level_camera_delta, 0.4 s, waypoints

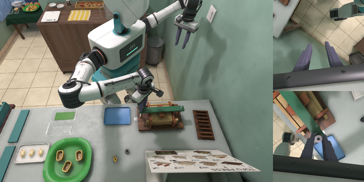R 47 758 449, 0 100 0, -65 0 -76, 23. L 286 601 809, 0 100 0, -76 0 65, 41. Base. Camera 1712, 2 80 59, 100 -2 0

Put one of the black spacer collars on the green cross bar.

R500516500500500500478 L500500500500500500500 B500500500
